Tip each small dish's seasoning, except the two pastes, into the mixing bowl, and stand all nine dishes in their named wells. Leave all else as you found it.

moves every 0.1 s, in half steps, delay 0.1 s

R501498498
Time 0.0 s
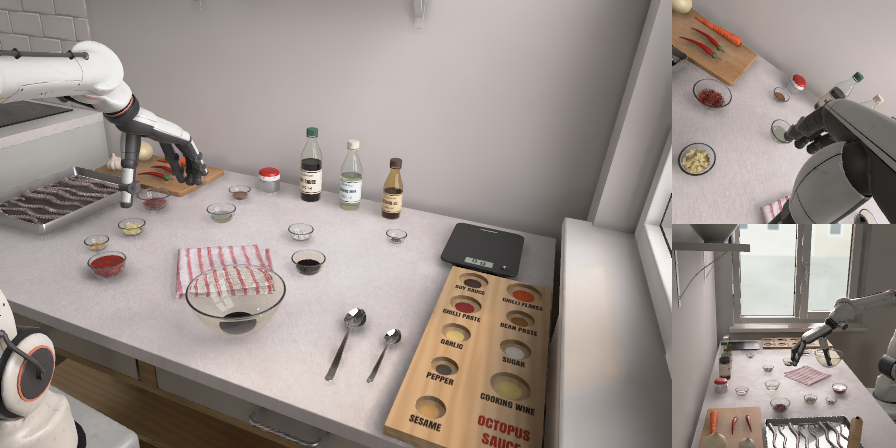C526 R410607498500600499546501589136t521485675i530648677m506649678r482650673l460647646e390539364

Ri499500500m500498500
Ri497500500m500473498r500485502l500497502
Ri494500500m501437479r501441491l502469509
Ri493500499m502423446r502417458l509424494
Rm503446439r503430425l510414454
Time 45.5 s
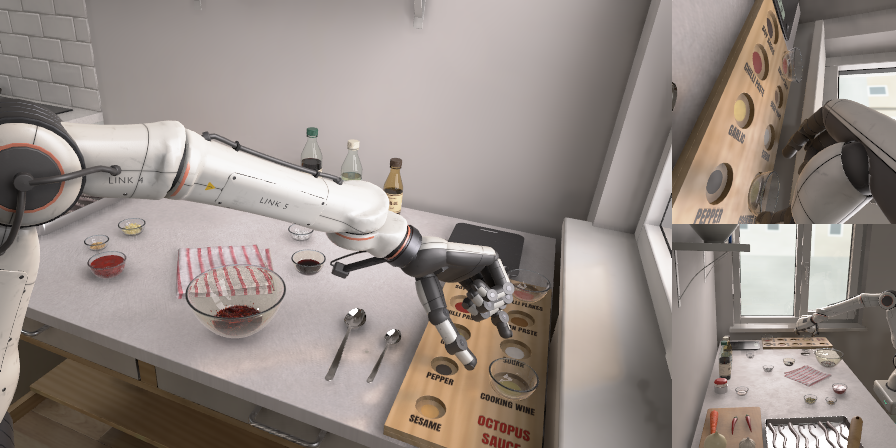C526 R563626407550570450571499570055t521514677i521619678m509562605r486557594l469555584e428543359

R404486592501490503500
R402490596501488503500
R400494595499486502500
R401496593499486502500
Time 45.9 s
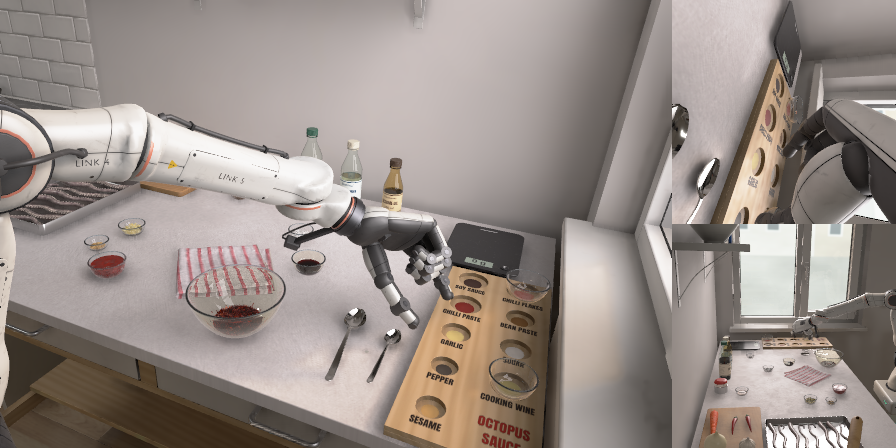C526 R543623427554570454565499576056t521513677i521619678m509562605r486557594l470555584e420541359

R403498594501488503500
R403500594501488503500
R403502594502486501500
R401504593502486501500
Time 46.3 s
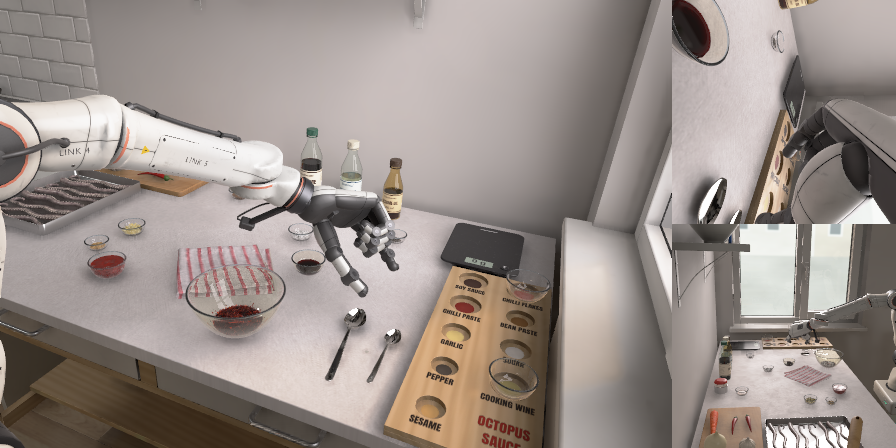C526 R520623450559570460557500582056t521513677i521619678m509562605r486557594l470555584e415541363

R404508592501488503500
R407510590501490503500
R411512587499490502500
R425510572500492500500
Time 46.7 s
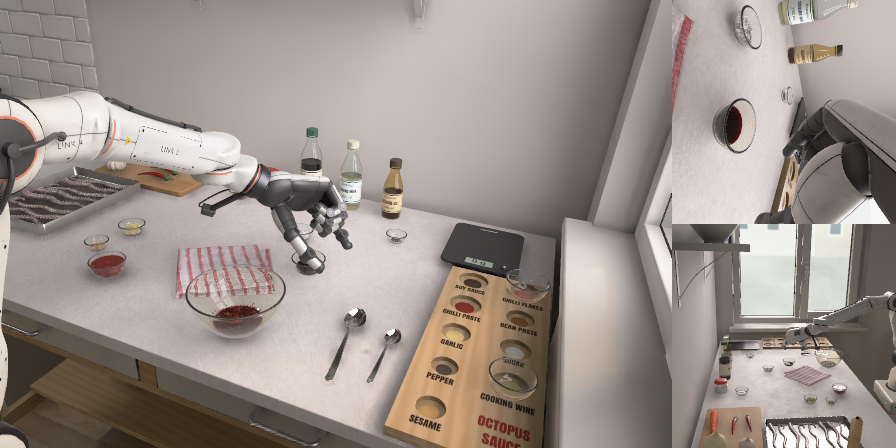C526 R499625471562570465549500587056t521513677i521619678m509562605r486557594l470555584e412543371

R444508552502494501500
R469504529
R487500512
R496500503
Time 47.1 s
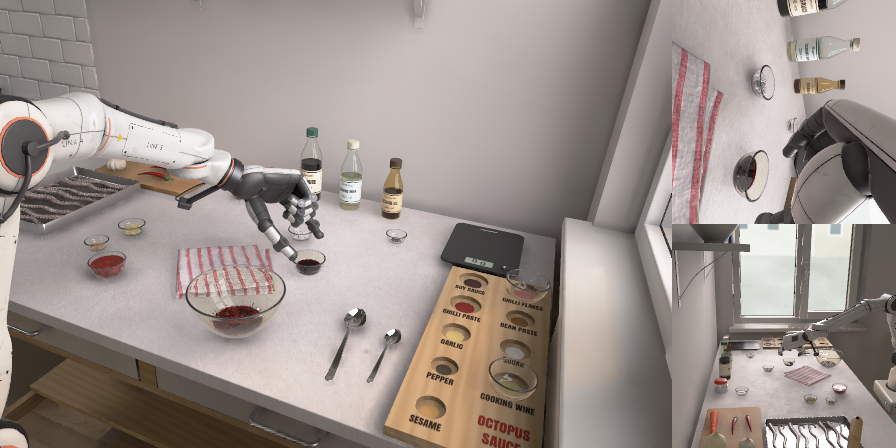C526 R489626481563570467546500589056t521513677i521619678m509562605r486557594l470555584e411545376

hold
R501498498
hold
hold
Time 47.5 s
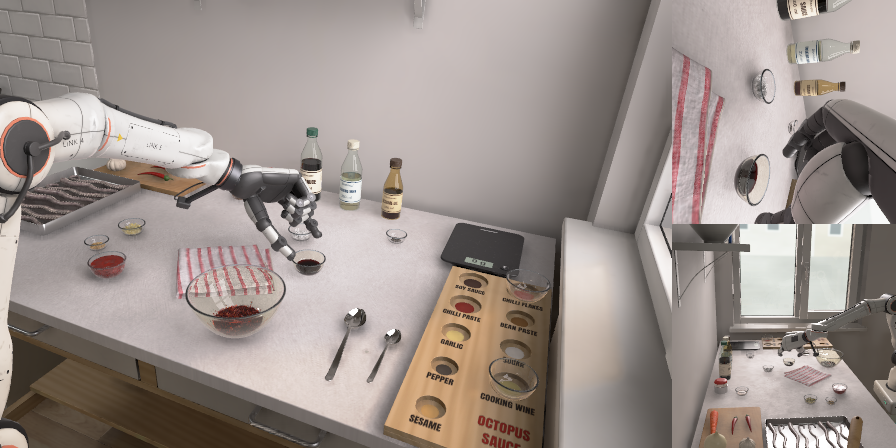C526 R489627481563571467546500589056t521513677i521619678m509562605r486557594l470555584e411545376

hold
R502498496
hold
R502496496
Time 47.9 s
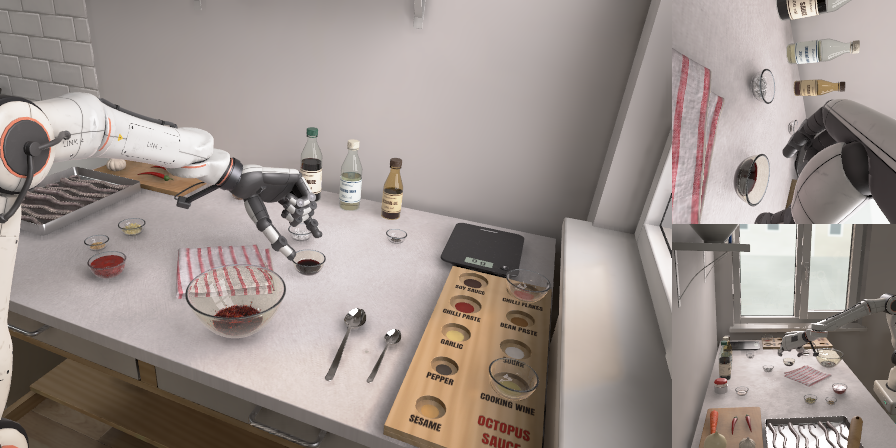C526 R489627481563571467546500589056t521513677i521619678m509562605r486557594l470555584e411545376

hold
hold
hold
hold
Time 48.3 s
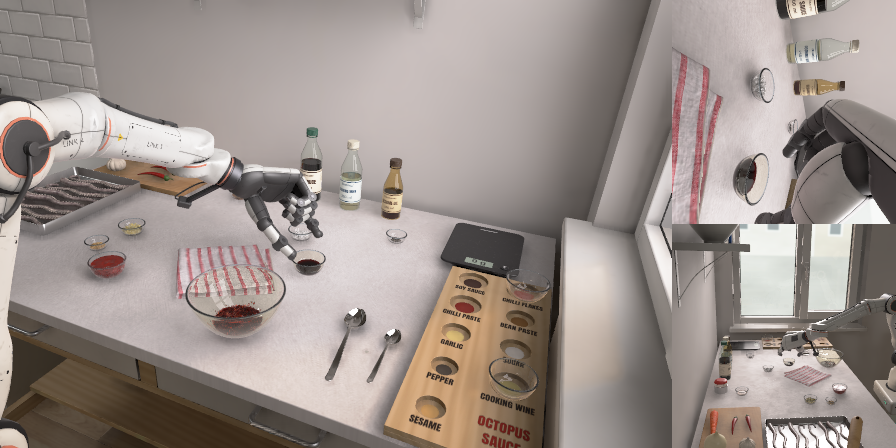C526 R489626481563571468546500589056t521513677i521619678m509562605r486557594l470555584e411545376

R501510498
R505520498
R508528497
R508526497500498500500
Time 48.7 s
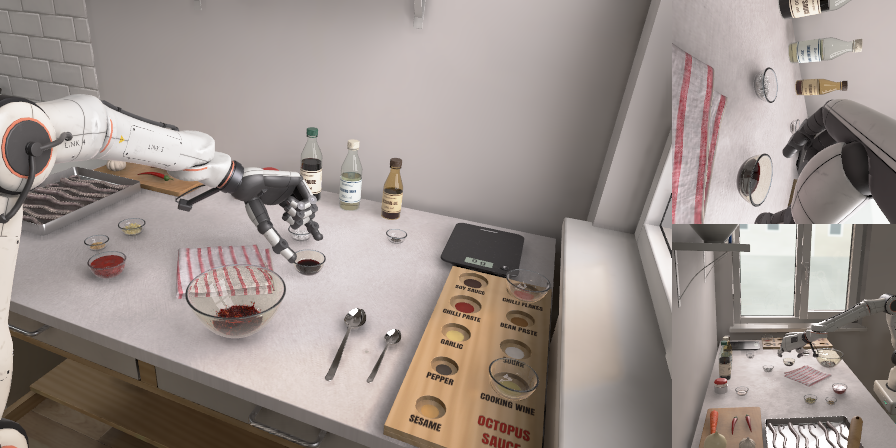C526 R490630481563571467546500589056t521513677i521619678m509562605r486557594l470555584e412545377

R504526497
R503522495t500503500i500498500
R502514496r500500499
R504506497t500507500i500494500m500500497r500501497l500500498
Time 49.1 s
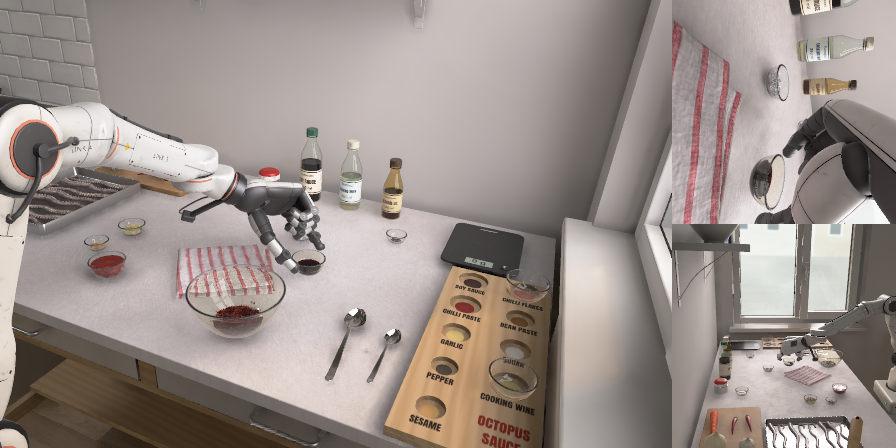C526 R491635481563571468546500589055t521514677i521619678m509562605r486557594l470555584e412546378

Rt500501500i500499500m500499500r500501500l500500501
Rt500505500i500494500m500500499r500500499l500500499
Rt500501500i500497500m500500502r500500502l500500501
Rt500504500i500495500
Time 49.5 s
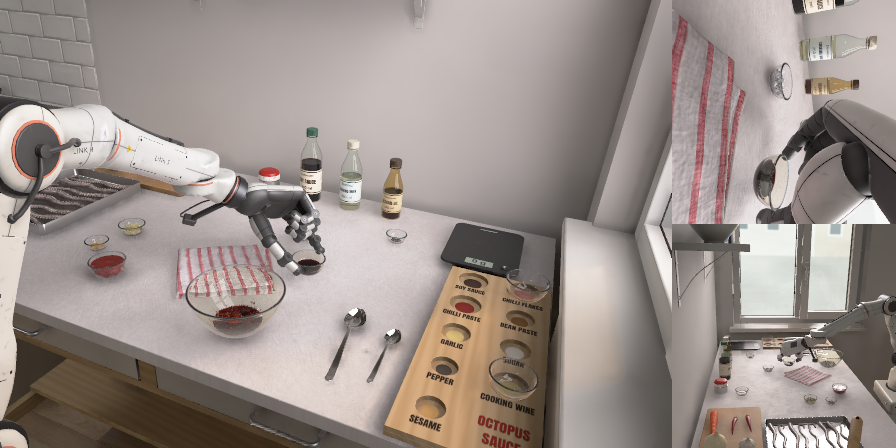C526 R491636481563571468546500589047t522519677i521613678m509562604r486557593l470555584e413546378

Rt500504500i500499500
Rt500500499
Rt500504499i501495499m500500499r500500499l501500499
Rt500508499i501489499m500499495r500500496l501501496
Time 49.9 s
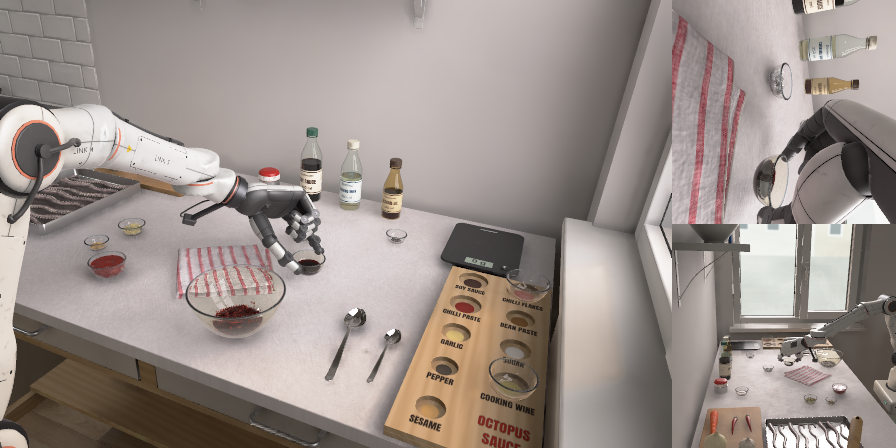C526 R491636481563571468546500589045t522521677i521612678m509562605r486557594l469555584e413546378

Rt500512499i501487498
R499492497t500512499m500500495r500500496l501501496
R499484497t500514499i501487499m500500495r500500496l501501497
R500472500r500500496l501501497
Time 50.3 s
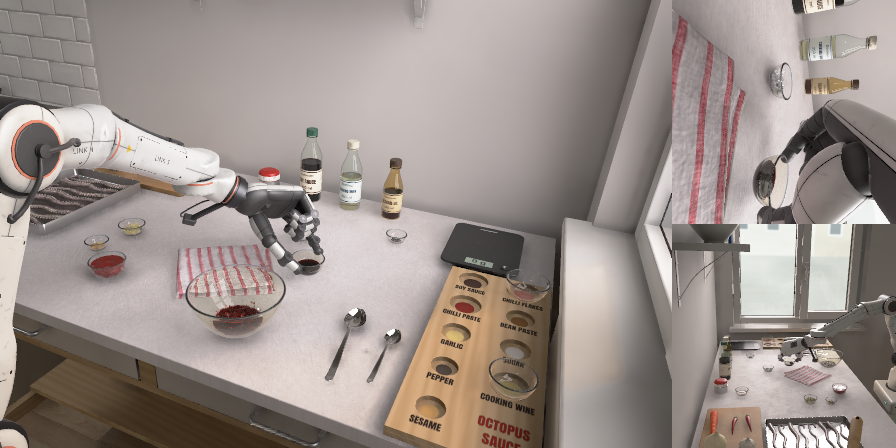C526 R491635481563571468546500589043t522521676i522609678m509561600r486557589l470557580e413546378

R500462500m500500496r500501496l500501497
R501456498i501487498m500500496r499501496l500501497
R499458497
R501472498m500500496r499501496l500501497
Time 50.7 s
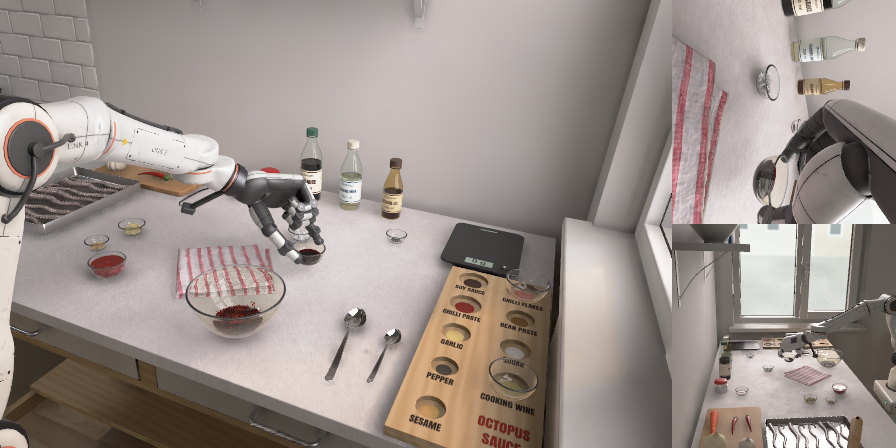C526 R491627481563571468546500589043t522521677i522610678m509561594r486558584l470558576e412545375

hold
Rm500501497r500501497l500501497
R499498497m500502498r500502498
hold
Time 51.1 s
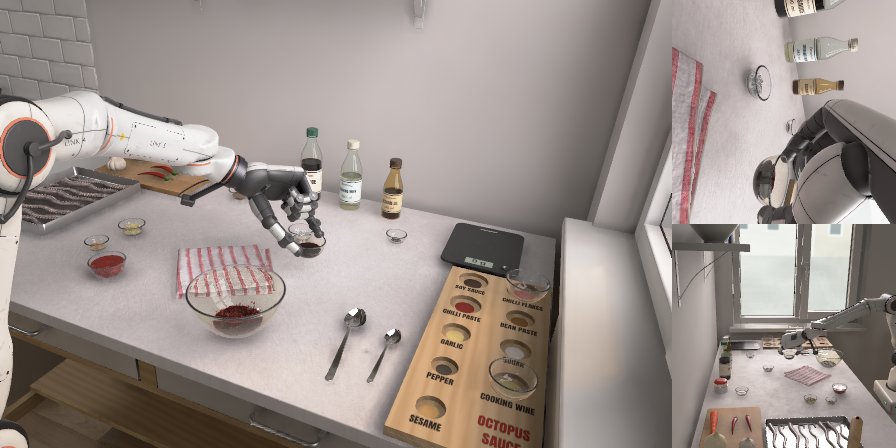C526 R491625481563571468546500589043t522521677i521610678m509562590r486559580l469559573e412545375

hold
hold
hold
R499494497
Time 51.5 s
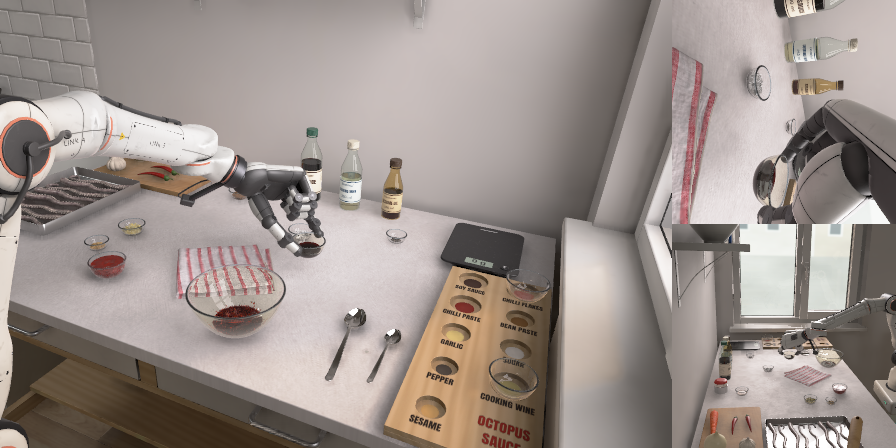C526 R491625481563571468546500589044t522521677i521610678m509563589r486560580l469560572e412545375

R498488495
R494474486
R488460476
R476444459
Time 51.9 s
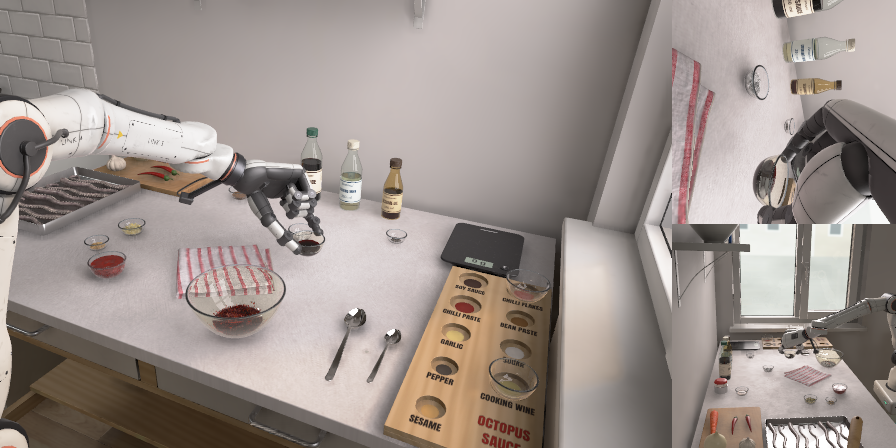C526 R490622479563571468546500589044t522521677i521610678m509563589r486560580l469560572e411543371

R466440440
R454446418
R444462402
R441482396
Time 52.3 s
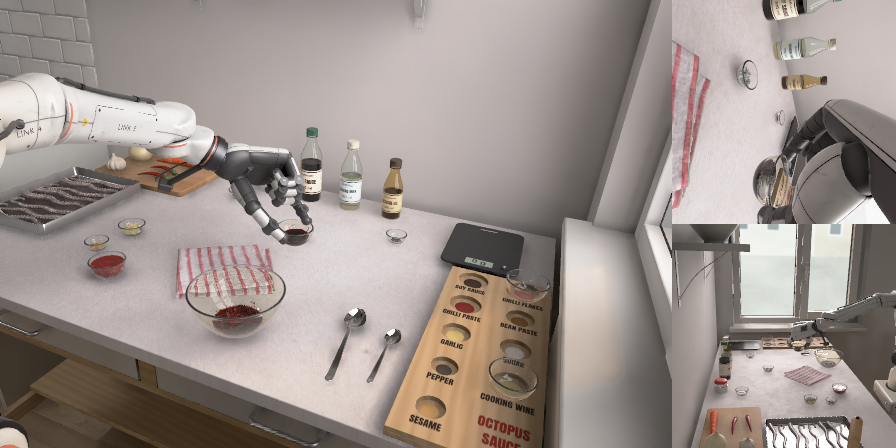C526 R482610465564571469545499589044t522521677i521610678m509563589r486560580l469560572e405538352

R441498396
R449508407500504504500
R458514423502504510500
R474516444505502521500
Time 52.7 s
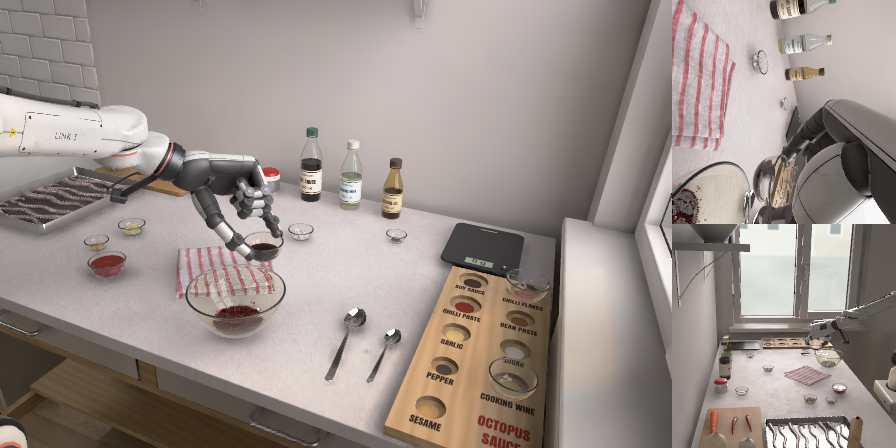C526 R470610445563572470545498589044t522521677i521610678m509563589r486560580l469560572e401538331

R484512461511502530500
R495510470516502539500
R498510477518502543500
R503508481521500542500
